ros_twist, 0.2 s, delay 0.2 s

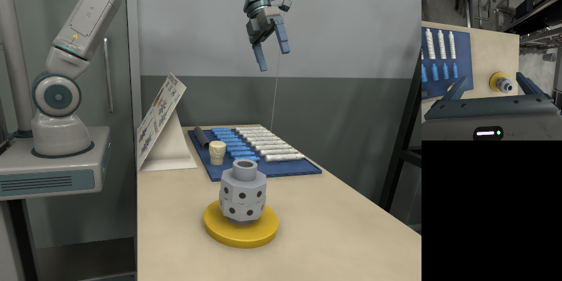R 642 -113 356, 20 -43 -88, 4 -89 45, 110. Base. Camera 273 -850 391, 25 91 -33, 97 -25 4

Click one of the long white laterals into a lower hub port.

twist: {linear: {x: 0.175, y: 0.136, z: -0.280}, angular: {x: 0.38, y: -0.02, z: 0.01}}
gripper: {position: 0.110}
cmd_vel: {linear: {x: 0.000, y: 0.000}, angular: {z: 0.00}}
